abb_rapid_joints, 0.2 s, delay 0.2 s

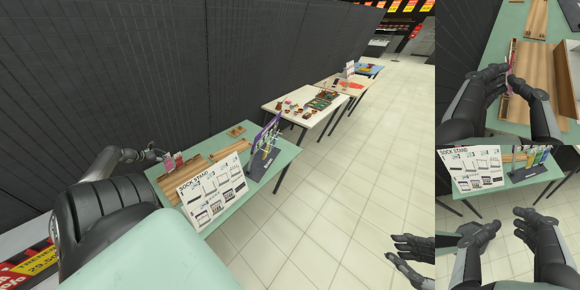R joints 36 70 -20 130 -69 10 160, 472 -187 480, 31 65 -69, 94 -33 11, 21, tips 0 -20 145, 23 18 147, 0 18 146, -23 18 147. L joints -28 49 48 57 -54 9 110, 355 784 207, 77 7 -64, 2 -100 -8, 0, tips 0 8 145, 23 -5 146, 0 -9 147, -23 -5 146. Torso joints 907. Base. Head 44 41. Camera 114 61 892, 55 52 -66, 69 -72 0
T_ROB_R: MoveAbsJ [36.4,69.8,-20.3,129.7,-68.6,9.7,160.0], vmax, fine, tool0;
T_ROB_R: g_MoveTo 21.2;
T_ROB_R: Set_thumb [0.0,-20.4,144.9];
T_ROB_R: Set_index [23.0,18.4,146.9];
T_ROB_R: Set_middle [0.0,18.5,146.4];
T_ROB_R: Set_ring [-23.0,18.4,146.6];
T_ROB_L: MoveAbsJ [-28.2,49.4,47.9,57.2,-53.6,9.0,110.4], vmax, fine, tool0;
T_ROB_L: g_MoveTo 0.0;
T_ROB_L: Set_thumb [0.0,7.8,144.9];
T_ROB_L: Set_index [23.0,-5.2,145.6];
T_ROB_L: Set_middle [0.0,-8.6,146.8];
T_ROB_L: Set_ring [-23.0,-5.1,146.1];
Set_torso [906.6];
Set_base [0.0,0.0,0.0];
Set_head [43.6,40.8];

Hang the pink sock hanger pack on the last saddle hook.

T_ROB_R: MoveAbsJ [36.8,69.4,-20.6,129.4,-68.9,9.5,159.9], vmax, fine, tool0;
T_ROB_R: g_MoveTo 21.4;
T_ROB_R: Set_thumb [0.0,-20.2,144.9];
T_ROB_R: Set_index [23.0,18.5,147.0];
T_ROB_R: Set_middle [0.0,19.1,147.1];
T_ROB_R: Set_ring [-23.0,18.6,146.7];
T_ROB_L: MoveAbsJ [-35.0,42.3,57.7,85.0,-54.4,-6.5,124.3], vmax, fine, tool0;
T_ROB_L: g_MoveTo 0.2;
T_ROB_L: Set_thumb [0.0,-2.2,140.3];
T_ROB_L: Set_index [23.0,-2.1,144.3];
T_ROB_L: Set_middle [0.0,-1.3,143.4];
T_ROB_L: Set_ring [-23.0,0.2,144.6];
